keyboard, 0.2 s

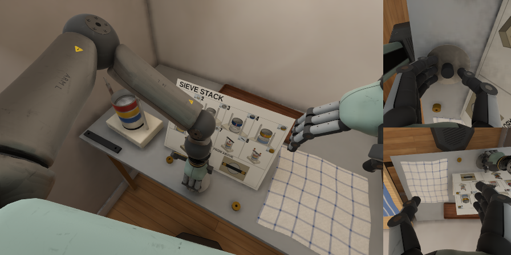R 263 294 170, 0 100 1, -88 0 47, 112, tips 0 -65 145, 23 64 147, 0 64 147, -23 64 147. L 19 658 261, 1 100 -1, 46 0 89, 39, tips 0 30 144, 23 -26 146, 0 -27 146, -23 -26 146. Base. Camera 688, 0 80 60, 100 0 0

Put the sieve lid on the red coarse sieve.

L> x20 thumb 0 -7 0 index 0 7 0 middle 0 7 0 ring 0 8 0
